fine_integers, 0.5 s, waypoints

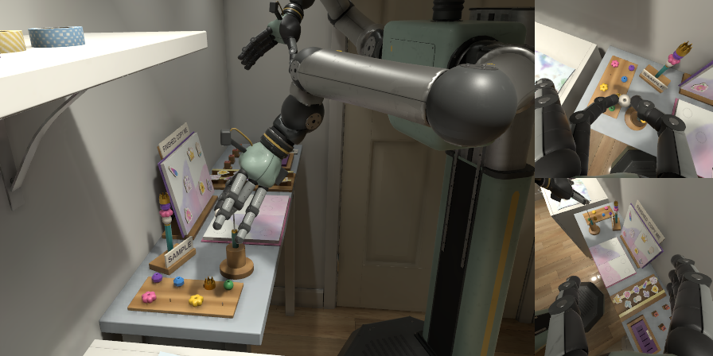R 415 -233 374, 53 43 -73, 71 -69 11, 126, tips 0 -75 145, 23 74 147, 0 74 147, -23 74 147. L 606 193 166, 66 -2 -75, -5 -100 -1, 16, tips 0 19 145, 23 -97 134, 0 -15 147, -23 -97 134. Camera 677 929 519, -20 -91 -37, -98 22 -2
41463,-23332,37379,-25204,-11246,-10481,12610,0,-7530,14509,2303,7362,14674,0,7363,14674,-2303,7362,14674,60582,19276,16568,29306,-697,11020,1561,0,1866,14474,2303,-9680,13430,0,-1465,14672,-2303,-9682,13429

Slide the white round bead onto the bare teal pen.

41411,-23347,37233,-25225,-11213,-10484,12610,0,-7528,14510,2303,7360,14675,0,7360,14675,-2303,7360,14675,59157,15706,17768,29404,-797,10899,59,0,1606,14378,2303,-9665,13456,0,-946,14481,-2303,-9667,13455
